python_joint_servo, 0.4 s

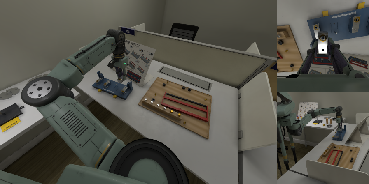R joints -73 102 80 92 -103 -100 2, 703 228 139, 0 0 -100, 41 91 0, 26. Torso joints 565. Base. Head 12 48. Camera 233 16 543, 65 14 -74, 21 -98 0
arm.servo_j([-1.276, 1.787, 1.388, 1.614, -1.796, -1.740, 0.043])
arm.gripper.move(0.026)
torso.move(0.565)
base.move(0.000, 0.000, 0.000)
head.move(0.208, 0.838)

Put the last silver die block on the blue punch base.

arm.servo_j([-1.329, 1.749, 1.421, 1.555, -1.749, -1.719, -0.021])
arm.gripper.move(0.017)
torso.move(0.566)
